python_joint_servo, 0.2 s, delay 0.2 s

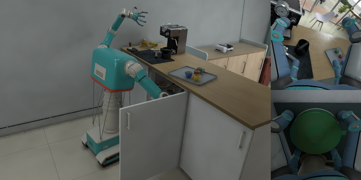R joints 27 46 -7 72 46 -89 -37, 472 -510 501, 0 0 -100, 80 60 0, 105, tips 0 -60 123, 58 0 123, 0 58 123, -59 0 124. L joints 109 65 -27 106 -104 81 28, 491 164 1247, 84 -48 -24, 10 -31 95, 120, tips 0 67 123, 66 0 123, 0 -66 123, -67 0 123. Torso joints 226. Base. Camera -1003 -1701 1618, 54 72 -43, 81 -59 3
right.servo_j([0.476, 0.800, -0.130, 1.262, 0.806, -1.554, -0.641])
right.gripper.move(0.105)
right.move_thumb(0.000, -0.060, 0.123)
right.move_index(0.058, 0.000, 0.123)
right.move_middle(0.000, 0.058, 0.123)
right.move_ring(-0.059, 0.000, 0.124)
left.servo_j([1.904, 1.141, -0.467, 1.844, -1.821, 1.419, 0.486])
left.gripper.move(0.120)
left.move_thumb(0.000, 0.067, 0.123)
left.move_index(0.066, 0.000, 0.123)
left.move_middle(0.000, -0.066, 0.123)
left.move_ring(-0.067, 0.000, 0.123)
torso.move(0.226)
base.move(0.000, 0.000, 0.000)

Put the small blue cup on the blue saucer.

right.servo_j([0.474, 0.804, -0.127, 1.272, 0.809, -1.561, -0.637])
right.gripper.move(0.110)
right.move_thumb(0.000, -0.062, 0.123)
right.move_index(0.062, 0.000, 0.123)
right.move_middle(0.000, 0.062, 0.123)
right.move_ring(-0.062, 0.000, 0.123)
left.move_index(0.067, 0.000, 0.123)
left.move_middle(0.000, -0.067, 0.123)
left.move_ring(-0.066, 0.000, 0.123)
